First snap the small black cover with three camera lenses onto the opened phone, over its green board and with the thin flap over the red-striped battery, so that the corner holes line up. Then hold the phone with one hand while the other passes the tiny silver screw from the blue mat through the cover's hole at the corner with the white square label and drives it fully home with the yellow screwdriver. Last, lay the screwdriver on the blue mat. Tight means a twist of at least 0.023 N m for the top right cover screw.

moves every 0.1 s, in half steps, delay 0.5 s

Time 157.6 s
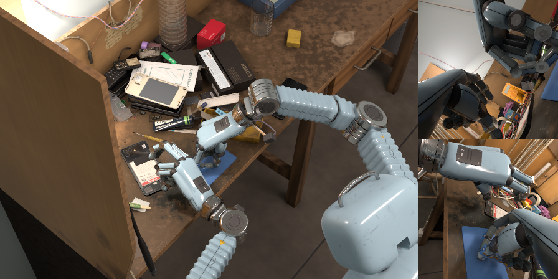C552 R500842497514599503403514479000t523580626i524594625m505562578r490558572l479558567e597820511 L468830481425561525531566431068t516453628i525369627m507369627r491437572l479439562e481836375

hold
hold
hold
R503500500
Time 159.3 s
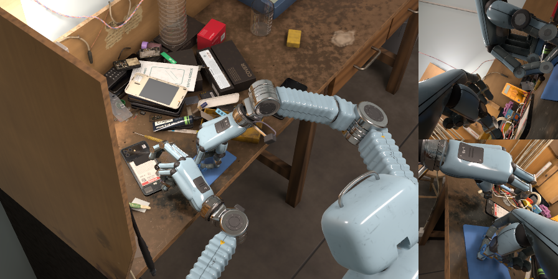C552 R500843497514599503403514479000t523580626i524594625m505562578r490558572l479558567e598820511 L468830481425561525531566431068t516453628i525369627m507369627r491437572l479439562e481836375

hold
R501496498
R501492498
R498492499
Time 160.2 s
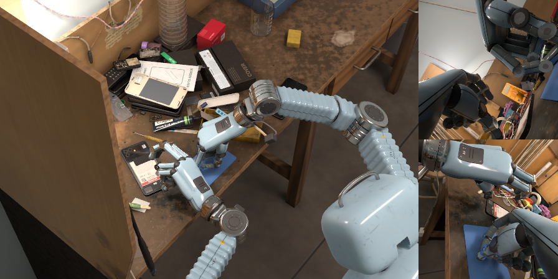C552 R500842497514599503403514479000t523580626i524594625m505562578r490558572l479558567e598820511 L468830481425561525531566431068t516453628i525369627m507369627r491437572l479439562e481836375

hold
R498500499
R500500500
hold
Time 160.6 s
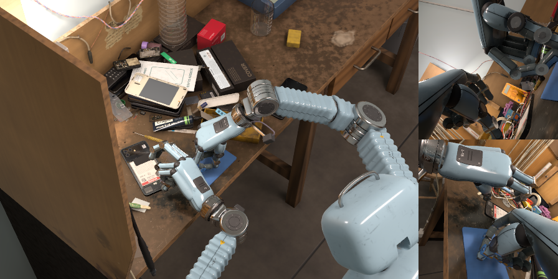C552 R499842496514599503403514479000t523580626i524594625m505562578r490558572l479558567e597820511 L468830481425561525531566431068t516453628i525369627m507369627r491437572l479439562e481836375

hold
R498498499
R497498497
R494498498
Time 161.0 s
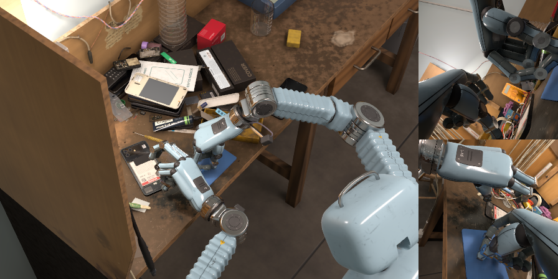C552 R498842496514599503403514479000t523580626i524594625m505562578r490558572l479558567e596820510 L468830481425561525531566431068t516453628i525369627m507369627r491437572l479439562e481836375

R494498498
R497500497
hold
R500502500
R500504500
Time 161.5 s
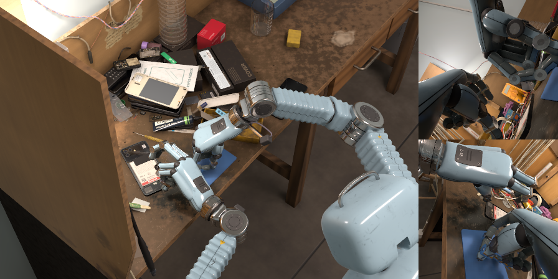C552 R497842496514599503403514479000t523580626i524594625m505562578r490558572l479558567e595820510 L468830481425561525531566431068t516453628i525369627m507369627r491437572l479439562e481836375

hold
hold
hold
hold
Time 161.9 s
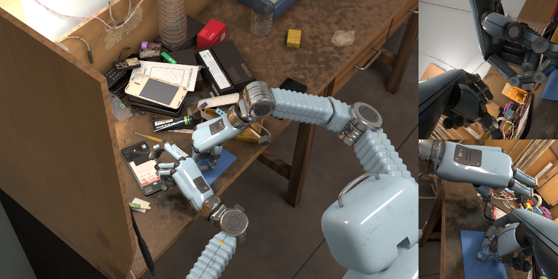C552 R497842495514599503403514479000t523580626i524594625m505562578r490558572l479558567e594820510 L468830481425561525531566431068t516453628i525369627m507369627r491437572l479439562e481836375

hold
R503498500
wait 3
R503500500
hold
hold
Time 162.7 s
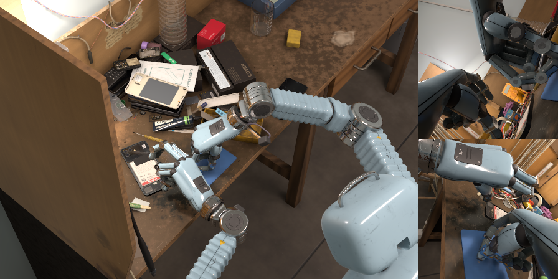C552 R497843496514599503403514479000t523580626i524594625m505562578r490558572l479558567e595820510 L468830481425561525531566431068t516453628i525369627m507369627r491437572l479439562e481836375

R501498498
hold
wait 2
R503500500
hold
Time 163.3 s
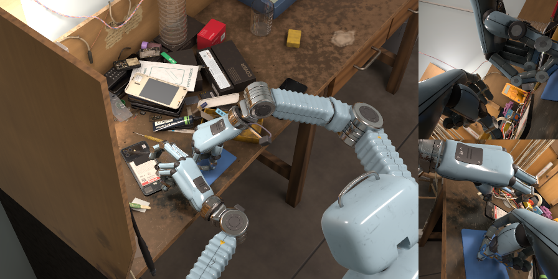C552 R497843496514599503403514479000t523580626i524594625m505562578r490558572l479558567e595820510 L468830481425561525531566431068t516453628i525369627m507369627r491437572l479439562e481836375

hold
hold
hold
R503498500
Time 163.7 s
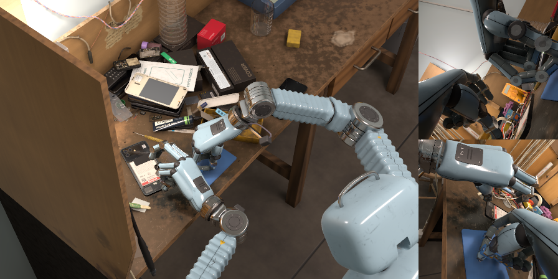C552 R497843496514599503403514479000t523580626i524594625m505562578r490558572l479558567e595820510 L468830481425561525531566431068t516453628i525369627m507369627r491437572l479439562e481836375

hold
hold
hold
hold
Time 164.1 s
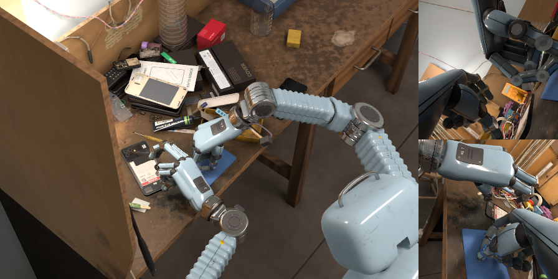C552 R498843496514599503403514479000t523580626i524594625m505562578r490558572l479558567e595820510 L468830481425561525531566431068t516453628i525369627m507369627r491437572l479439562e481836375

hold
hold
hold
hold
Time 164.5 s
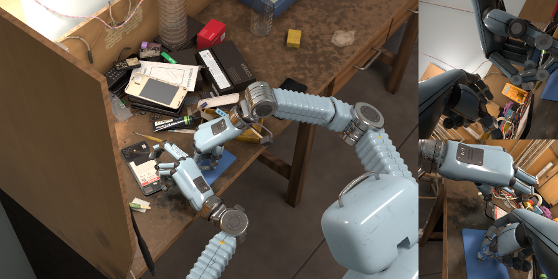C552 R498843496514599503403514479000t523580626i524594625m505562578r490558572l479558567e596820510 L468830481425561525531566431068t516453628i525369627m507369627r491437572l479439562e481836375

hold
hold
R500500497
R503500497
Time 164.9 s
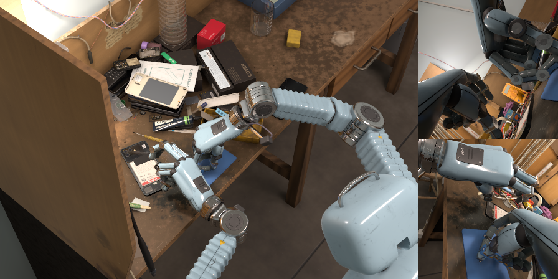C552 R498843496514599503403514479000t523580626i524594625m505562578r490558572l479558567e596820510 L468830481425561525531566431068t516453628i525369627m507369627r491437572l479439562e481836375

hold
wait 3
R503498500
hold
R502500501
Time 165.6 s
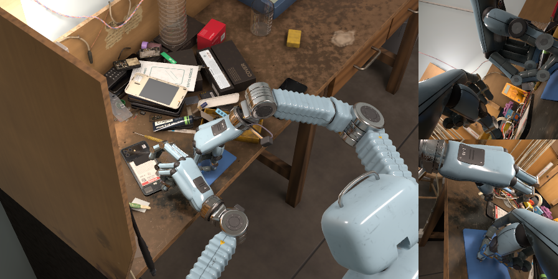C552 R498843495514599503403514479000t523580626i524594625m505562578r490558572l479558567e596820510 L468830481425561525531566431068t516453628i525369627m507369627r491437572l479439562e481836375

R502500501
hold
hold
R502498501
